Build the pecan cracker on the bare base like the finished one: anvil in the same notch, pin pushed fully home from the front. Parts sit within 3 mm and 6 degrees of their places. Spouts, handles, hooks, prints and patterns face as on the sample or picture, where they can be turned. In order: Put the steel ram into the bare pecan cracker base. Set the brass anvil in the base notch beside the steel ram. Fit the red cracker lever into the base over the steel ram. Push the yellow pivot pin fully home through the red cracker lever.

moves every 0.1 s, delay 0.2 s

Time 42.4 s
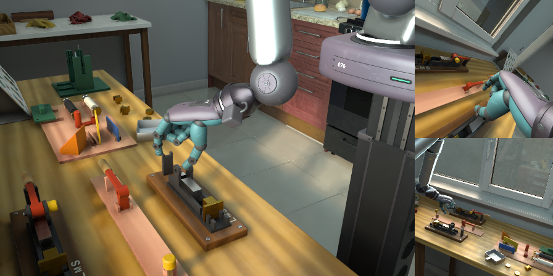C525 R483586414469594513410467528027t515518624i515576626m506544574r490540566l479539560e519463428

R465503507528479492500
R466506508527479492500
R468509508527479493500
R470511508527478493500
R473513508528478493500
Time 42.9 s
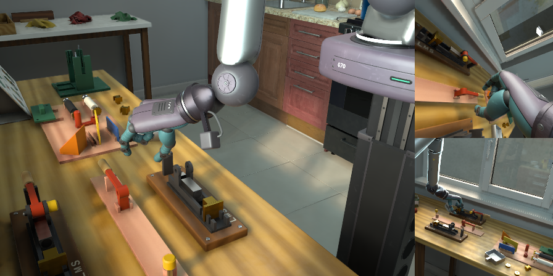C525 R469587417472587540404475488027t515518624i515576626m506544574r490540566l479539560e520462425

R475516509527479493500
R479520510524482494500
R482522511519486495500e489524491
R488520509512491497500
R492516508
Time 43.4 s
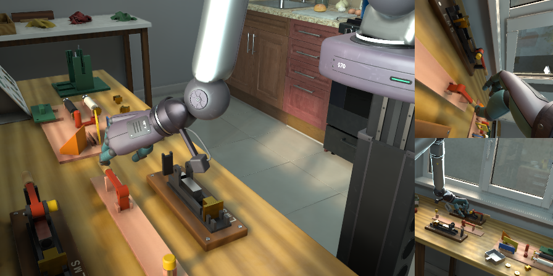C525 R458592422465571561411495455027t515518624i515576626m506544574r490540566l479539560e518469418

R497510505
hold
hold
hold
hold
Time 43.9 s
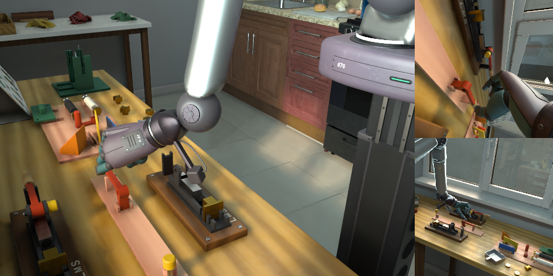C525 R455598424463567564413500450027t515518624i515576626m506544574r490540566l479539560e515475417

hold
R499505503t500505500i500495500
R498511505
R496517507i500495500
R496519508t500504500i500494500
R497518508
R497516507t500504500i500494500
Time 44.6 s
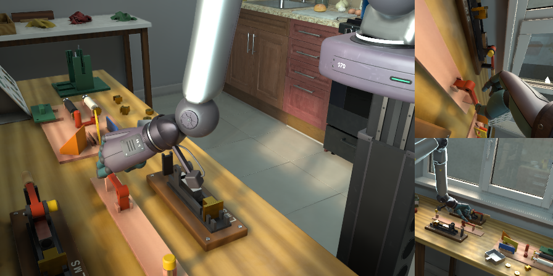C525 R454601425463567564413500450020t515523624i515571626m506544574r490540566l479539560e513478418

R498512505t500504500i500494500
R499508504t500504500i500494500
Rt499504500i500494500
Rt500504500i501494500
Rt500504500i501494500
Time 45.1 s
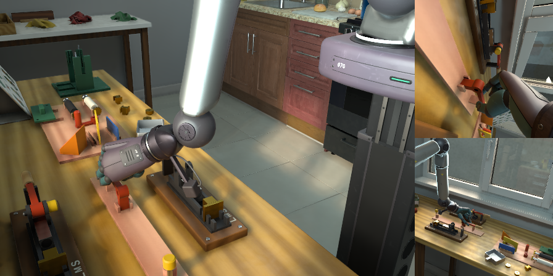C525 R452607427463567564413500450010t515528624i515562626m506544574r490540566l479539560e511483418

Rt500504500i500496500
Rt500504500i500499499
Rt500501500i501496499
Rt500505498i501491497m500500499r500500499l500500499
Rt501509497i502487496m500500497r500500497l500500497
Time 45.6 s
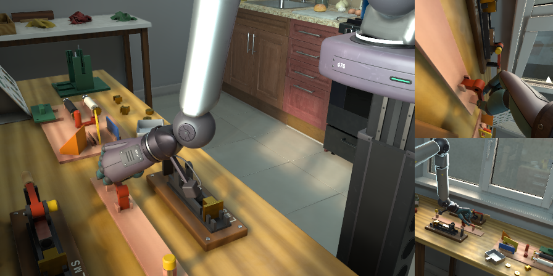C525 R452607428463567564413500450003t515533625i516558626m506544574r490540566l479539560e511484418

Rt501511496i502487495l501500497
R501498501t501512497m500500497r500500497
R501491501i502488496m500500497r500500497l501501497
R502481501m500500497
R507466503m500500497r500500497l500500498e511469506
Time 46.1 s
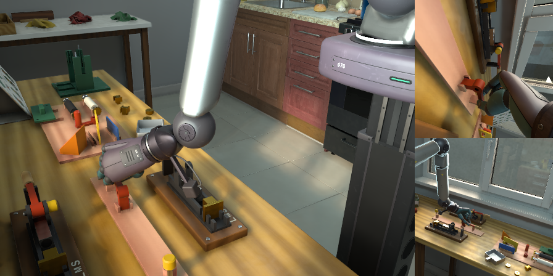C525 R452607428463567564413500450002t516533624i516555625m506544571r490540562l479539557e511484418

R514455506m500500497r500501497l500500498e517458509
R526451511e521452512
R536453516m500500497r500501498l500501498
R545458520
R550465522m500500497r500501498
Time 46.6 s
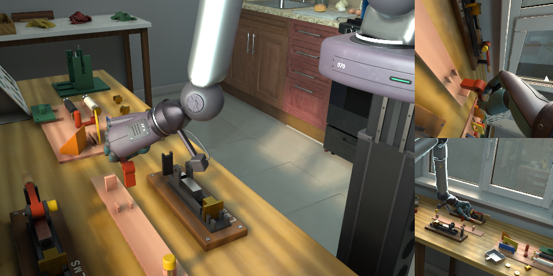C525 R457593430463567564413500450002t516533624i516555626m506544567r490541558l479540553e515472421

R552476523
R550487522t500512496m500501498r499501499l500501499
R539500517e501497506
R526508512501500499500
R514512507r500502499
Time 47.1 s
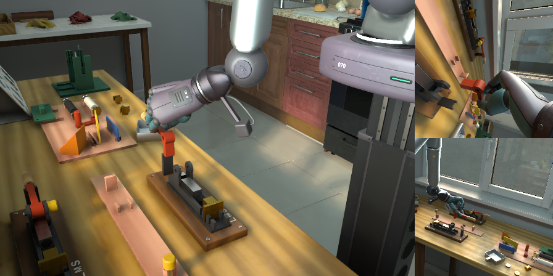C525 R477582438463567564414500450002t515533624i516555626m506545563r490542556l478541551e524457425

R507512503
hold
hold
hold
hold
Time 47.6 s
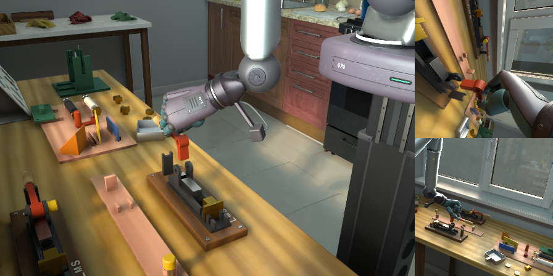C525 R482586440463567564414501450002t515533624i516555626m506545563r490543556l478541551e521460425

R500500500500498503500
R500501500500496506500
R500504500
R500506500
R500506500
R500506500500500501500
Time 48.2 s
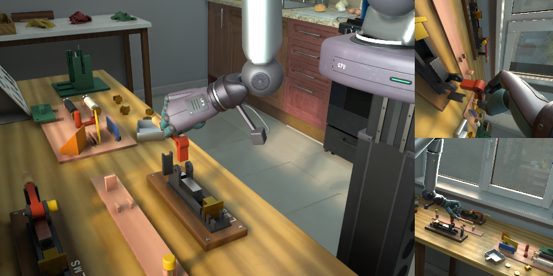C525 R482586440459565563415497447002t515533624i516555626m506545563r490543556l478541551e519463425

R501504501
R502503501
R503502502
R504502502
R503505502
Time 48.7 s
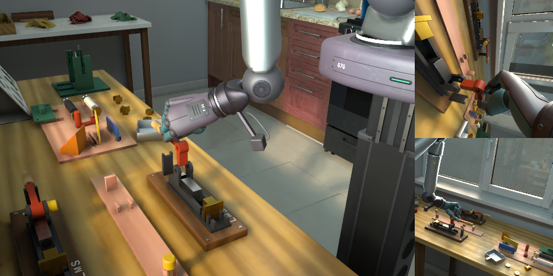C525 R481589440457565563415496447002t515533624i516555626m506545563r490543556l478541551e518466424

R501509501
R500513500
R499516499
R500517500
R500516500
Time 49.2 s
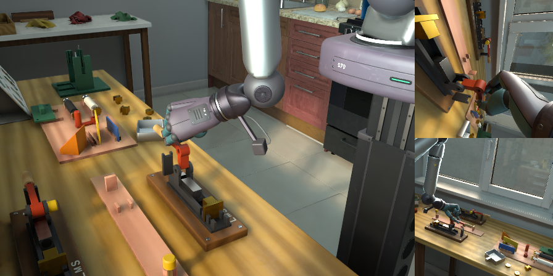C525 R482591440457565563415496447002t515533624i516555626m506545563r490543556l478541551e516470423

R501514501
R501510500e493512503
R501506500e495507503
Re497503503
Rt502512497
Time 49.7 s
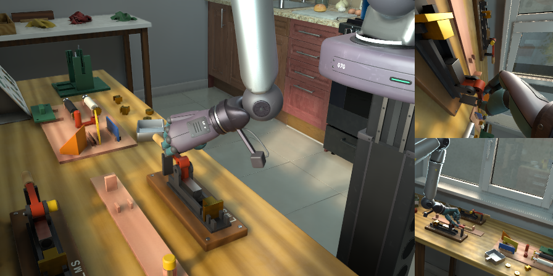C525 R482598440457565563415496447002t515533624i516555626m506545563r490543556l478541551e512477422

hold
hold
hold
R501500501
R501503501
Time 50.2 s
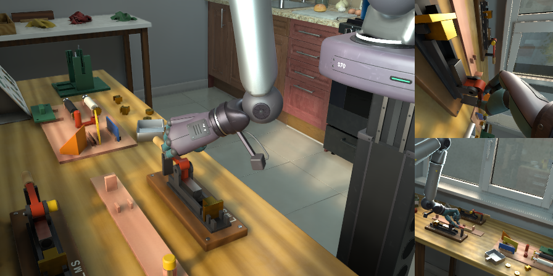C525 R482599440457565563415496447002t515533625i516555626m506545563r490543556l478541551e512477423

R501506501
R501507500
R501507500
hold
hold
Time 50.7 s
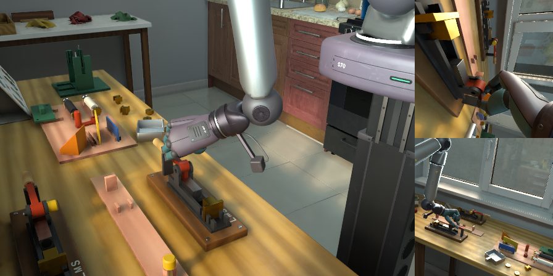C525 R482600440457565563415496447002t515533625i516555626m506545563r490543556l478541551e511479423

hold
Ri502489496
Rt501506498i501498499m500498503r500499501
Rt500490502i499512502m499498522r500494511l501497503
Rt500474503i499536502m498515550r499500541l503494524
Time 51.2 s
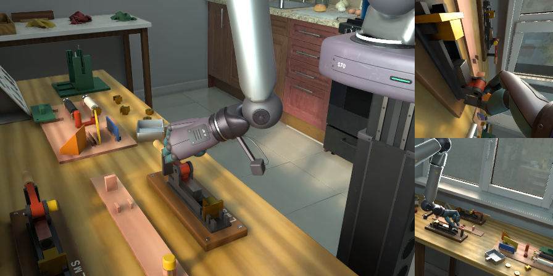C525 R482601440457565563415496447002t515533625i516555626m506545563r490543556l478541551e511480423

Rt498459500i503541500m497547556r495538564l500511549
Rt500466497m498563538r495562553l494550551
Rt500478495i504517496r499557524l491564528
Ri503510497r501529502l494547504
Ri502507498m501507499r502514498l498523494
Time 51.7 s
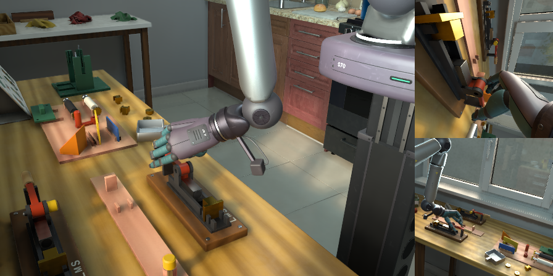C525 R482602440457565563415496447077t514497625i518596627m503583625r487571621l478551601e511480423

Rt500499500r500509498l500510496
Rl500506497
hold
R501497500t500511501i500495501m500493500r500494500l500496502
R504482495500499500500t500512501i500488501m500487500r500487500l500491505
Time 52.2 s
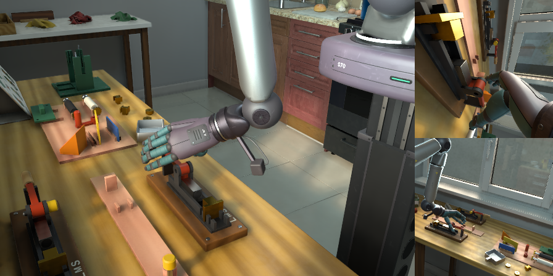C525 R482601440457565563415496447096t515487623i521605624m504606625r488605622l472603603e511480423

R509465486500498501500t500515501i500486501m500487500r500487500l500492504
R516454471500494504500t500513500i500489500m500488500r500488500l500494503
R522453455499490507500t500513500i500489500m500488500r500488500l501492503
R526462442500487508500t500505500i500490500m500489500r500489500l501491502e525477472
R527471433500485509500t500505500i500496500m500495500r500495500l500490501
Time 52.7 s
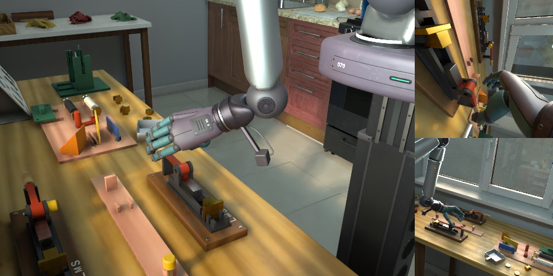C525 R484593436455564562417495445072t515504624i521591626m504592625r487592621l472595607e515472421

R527482428500485509500t500500501m499500500r500497500l500494500
R526490426500486509500t500506500i500499500m499500500
R525498425500486508500t500502500i500497500m500498500e517517455
R522504424500486508500t500502499i500498500m500499500e516523456
R519511424500485509500t500499500e514529457
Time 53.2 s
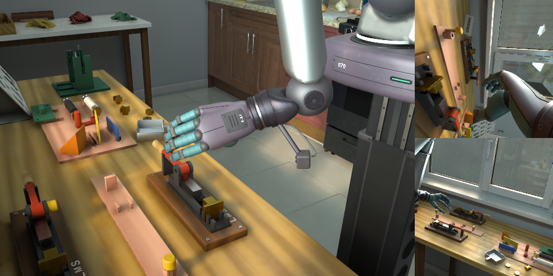C525 R493581409437558551430486430056t515512625i521583626m504583625r488582621l473583609e524467406

R515518426499485509500m500499500
R508526431499484510500i500499500
R500533439499483510500
R490535457500485509500
R484534474500489506500
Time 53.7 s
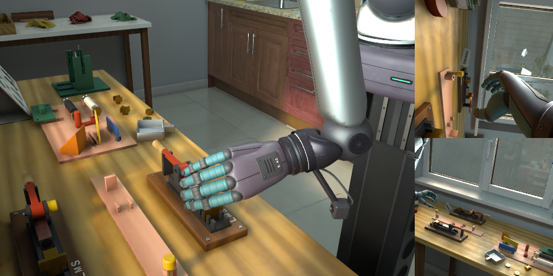C525 R500586378421549537448478417053t515513625i521581626m504581625r488581621l473583609e531479389

R483527489
R486519498
R491511502
hold
hold
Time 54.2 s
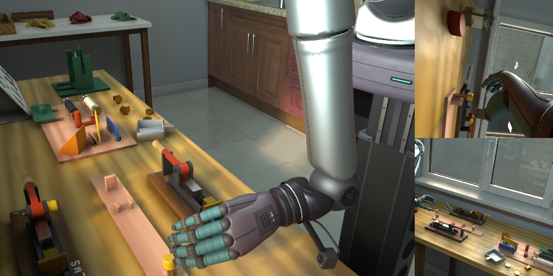C525 R494598365413542525462475411052t515513625i521580626m504581625r488581621l473583609e532495381

hold
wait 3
R500498501
hold
hold
hold
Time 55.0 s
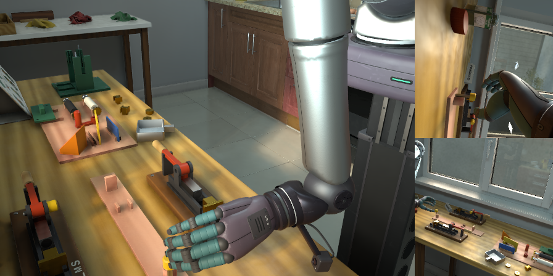C525 R493600365413542525462474411052t515513625i521580626m504581625r488581621l473583609e531496381

R496503503t500505500i500495500m500495500r500495500l500495500
R492507504
R489511505t500505500i500495500m500495500r500495500l500495500
R488512505t500505500i500494500m500495500r500495500l500495500
R490511504i500494500m500495500r500495500l500495500
R492509503t500504500i500494500m500495500r500495500l500495500
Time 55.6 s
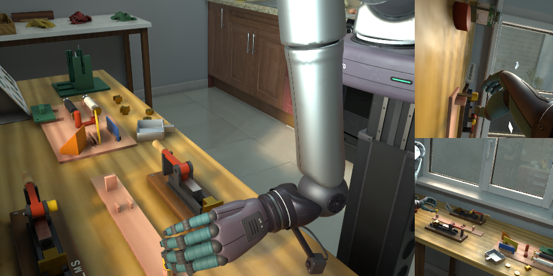C525 R490602366413542525462474411042t515518625i521575626m504575625r488576621l473578609e531497382

R495506502t500505500i500494500m500495500r500495500l500495500
R497503502t500505500i500494500m500495500r500495500l500495500
Rt500505500i500494500m500495500r500495500l500495500
Rt500505500i500494500m500495500r500495500l500495500
Rt500506500i500494500m500495500r500495500l500495500
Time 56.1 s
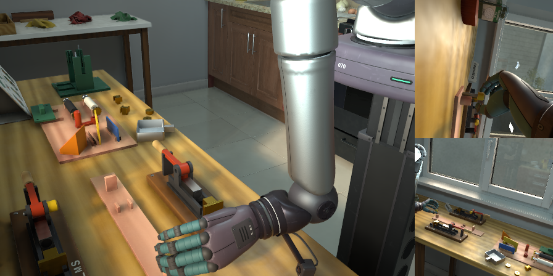C525 R488605367413542525462474411026t515525625i521565626m504567625r488568621l472569609e529501382

Rt500506500i500494500m500495500r500495500l500495500
Rt500501499i500498499m500495500r500495500l500495500
Rt500500499m500495500r500495500l500495500
Rm500495500r500495500l500495500
Rm500495500r500495500l500495500
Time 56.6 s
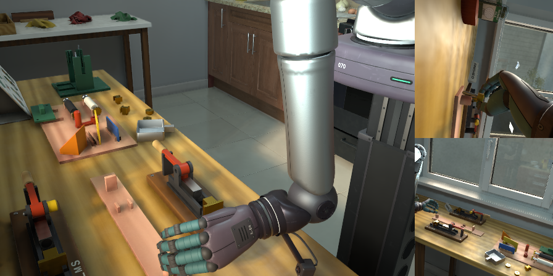C525 R488605367413542525462474411017t515529625i521561626m504560625r488560622l472562609e529501382

Rm500495500r500495500l500495500
Ri500499500m500495500r500495500l501495500
Rt500505499m500500499r500498500l501498500
Rt500510498i500496499m500500499
Rt501514496i500493497m500499498l500501500
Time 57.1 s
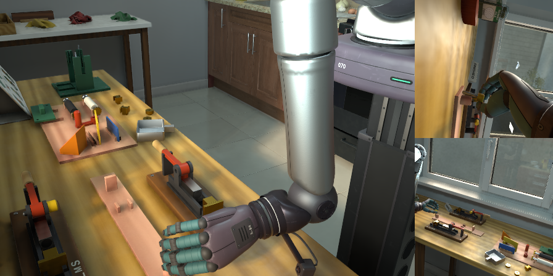C525 R488605367413542525462474411014t515528624i521560625m504553626r488552622l472554609e529501382

hold
R500493501t501512497i499491497m501496498r500499500l500499500
R500480501t501508499i499491498m501497499e499482505
R501466504497502500500e499470509
R503456509493506500500t501508498e498462513
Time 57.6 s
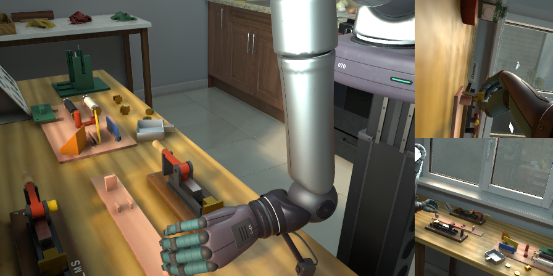C525 R488604367413542525462474411011t515532624i521561625m504554625r488552622l473554609e529500382

R506456515487511500500t501510497e497466515
R509464521481517500500e493477516
R512474526477521499500
R514483532476523499500t502512497i499490497
R515488535475523499500t502513496i499490496
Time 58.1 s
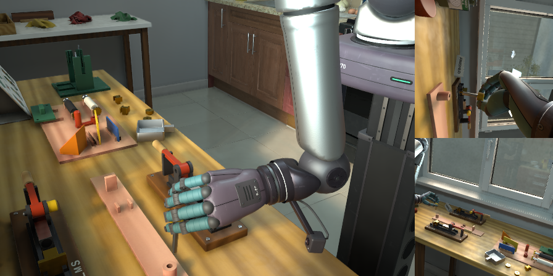C525 R490589371417547529451462421011t515531624i521560626m504553625r488552622l473553609e528488387

R517493539475523499500e489504511
R517496541476523499500e496501503
R519498543476523499500e504498496
R519500545477523499500e507497493
R519502546477522499500e509497492
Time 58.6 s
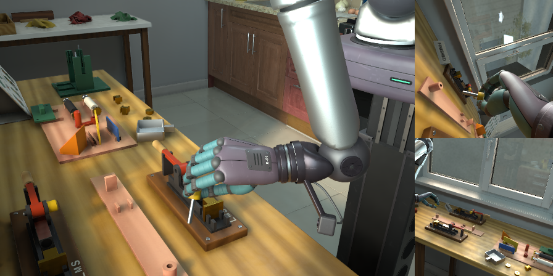C525 R497586386428560535431442458010t515532624i521561625m504553625r488552622l473553609e524487392

R518504547477522499500e509496492
R518506548477522499500e506497495
R518508549477522499500e496501504
R518509548477522499500e486503514
R516510548476522499500
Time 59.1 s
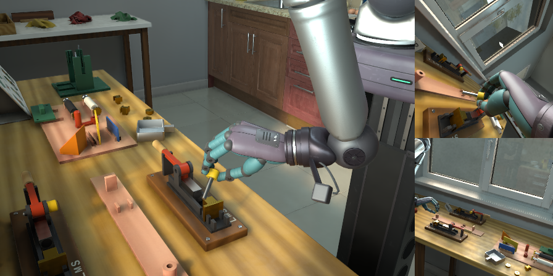C525 R505588404440573533423436501010t515532624i521561625m504553625r488552622l473553609e527486390

R515511548476523498500
R514511547476523498500
R513511546476523498500
R512512543476523499500
R510513541475523499500
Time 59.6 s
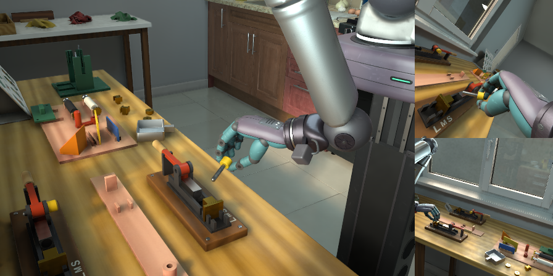C525 R511593423451584524430445545010t515532624i521561625m504553625r488552622l473553609e519488398

R506513537475524499500
R503512534474524498500
R499511529474524498500e485484563
R495510525474524498500e491481563
R489509517477521499500e495479557
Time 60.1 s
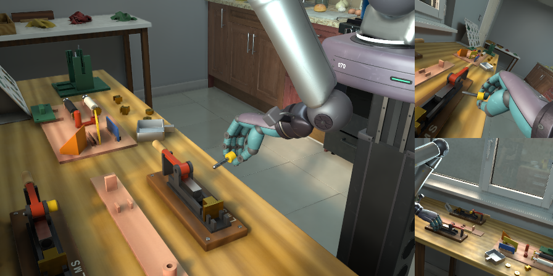C525 R514598438457590508450469581010t515532624i521561625m504553625r488552622l473553609e510487416

R482506507482516499500e501480543
R480504500488511499500
R482502495
R488501495
R494500496
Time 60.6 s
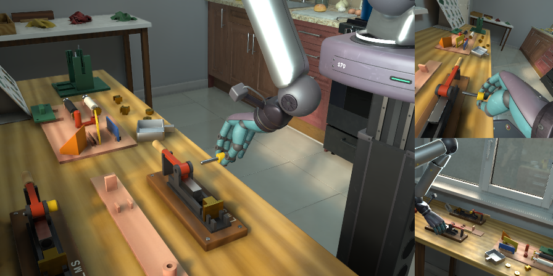C525 R509601442459591494472494596010t515532624i521561625m504553625r488552622l473553609e508479437

R498499499
hold
hold
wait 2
Ri499488497m500498500
R501500500
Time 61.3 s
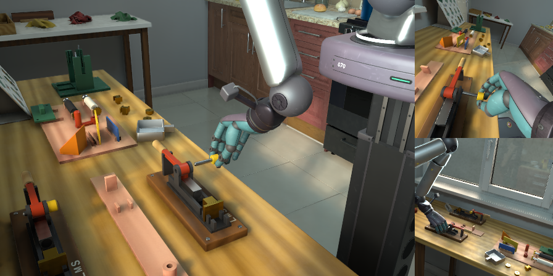C525 R506602441459591493473495596010t515532624i521561625m504553625r488552622l473553609e509477438

hold
hold
R501500500
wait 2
R500501502498494503500
R499502504497489506500
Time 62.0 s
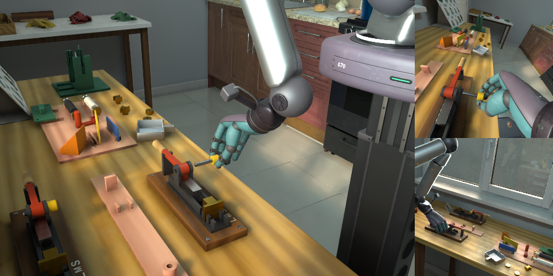C525 R506602440459591493473495596010t515532624i521561626m504553626r488552622l473553609e509478438

R500502504497489506500
hold
hold
R501500500
hold
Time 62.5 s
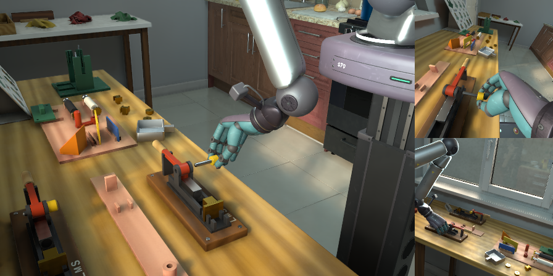C525 R506602441455588486463496593010t515532624i521561626m504553626r488552622l473553609e508481438

hold
R500500500
R499500500500499499500t501512497i500488495
R497500499
R496499498
R495499497
R495499497
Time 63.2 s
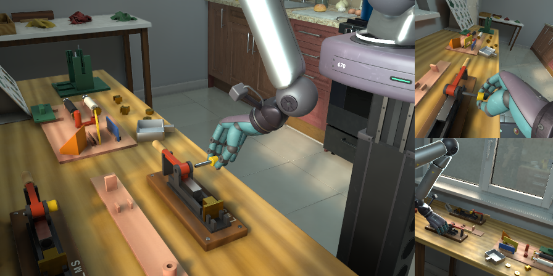C525 R505603441456589486463497593010t515531624i522560626m504553626r488552622l473553609e508481439

R494500497t502509498i499492497m500500499
R494500497t503509498
R495499497
R495499496t504510497i499491497m500498499
Rt504511497i499490497
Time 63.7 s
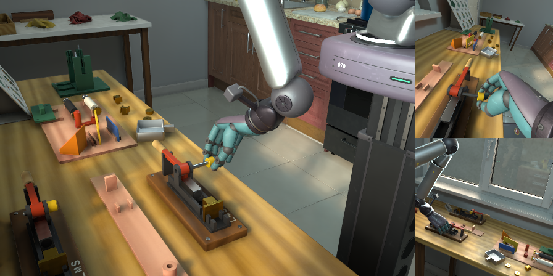C525 R503603440456589486463497593011t514531624i522560625m504554625r488552622l473553609e508479438

Rt505512496i499489496m500497499
Rt505512497
hold
hold
R499500498
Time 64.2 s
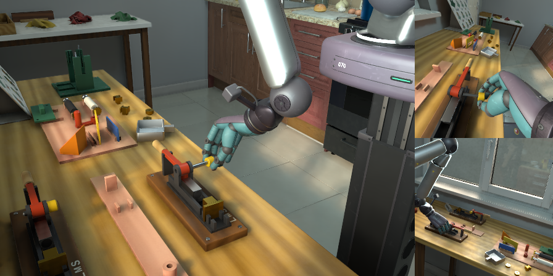C525 R503603440457589486463496593010t514532624i522560625m504555625r488552622l473553609e508479438

R501500499
R503500501
R503499503
R503499503
hold
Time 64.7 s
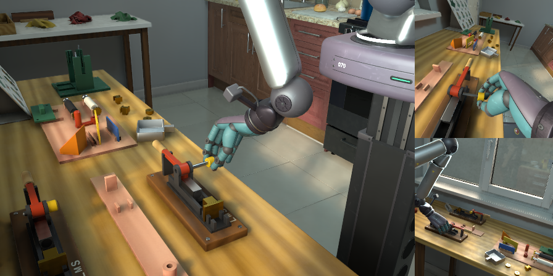C525 R503603439456589486463497593010t514532624i522560625m504554625r488552622l473553609e508479438

Rt504508498i499491497m500500501
Rt503508498
hold
Rm500498498
R501500501t500505499i499494499m500499499
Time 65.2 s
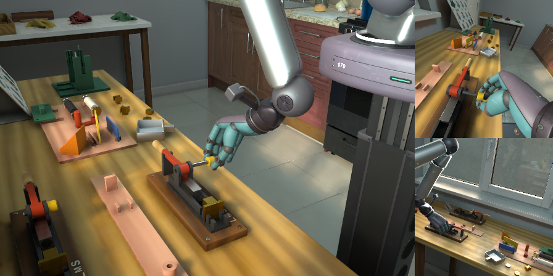C525 R504602440456589486462497593011t517531624i522560625m504553626r488552622l473553609e508480438

R501501500t500506498i499493498
R501502500t500508498
Rt501510497i499492497
R500501500
R499500499t502511497i499491497m500498499r500499500l500499500
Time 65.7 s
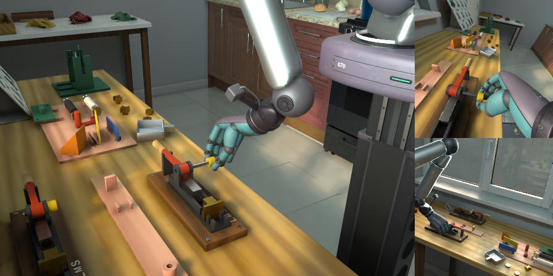C525 R504603440456589486462497593011t516530624i521560626m504553625r488552622l473553609e508480438

R498500499t502510498
hold
hold
hold
R501498500
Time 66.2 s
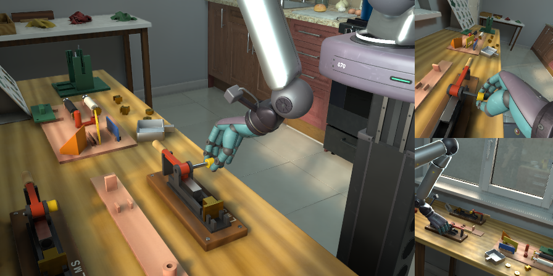C525 R503603440456589486462497593011t516531624i521560625m504552625r488551622l473552609e508480438

R500498500
R499498499
R498498498t500510497i500490497m501499500
R497499498
R496499497
